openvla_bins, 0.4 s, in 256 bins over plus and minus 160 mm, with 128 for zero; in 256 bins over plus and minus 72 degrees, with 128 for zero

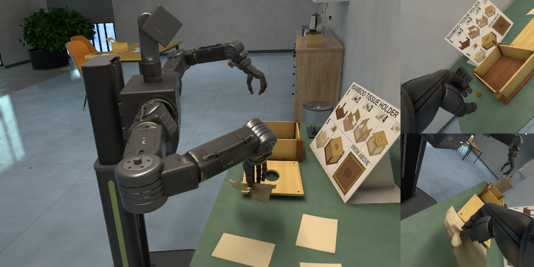R 139 138 949, 6 93 36, 6 -37 93, 0, tips 13 34 106, 16 44 106, 4 41 106, -11 38 102, -24 40 92. L 240 -179 1459, 6 93 36, -93 -8 36, 20, tips 12 -23 104, 18 -55 106, 3 -56 106, -11 -56 102, -23 -58 92. Base. Camera 592, -6 -93 -37

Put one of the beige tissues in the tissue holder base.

129 125 130 128 128 128 0 128 128 128 128 128 128 128 128 128 128 128 128 128 128 128 128 128 128 128 128 128 64 128 128 128 128 128 128 128 128 128 128 128 128 128 128 128 128 128 128
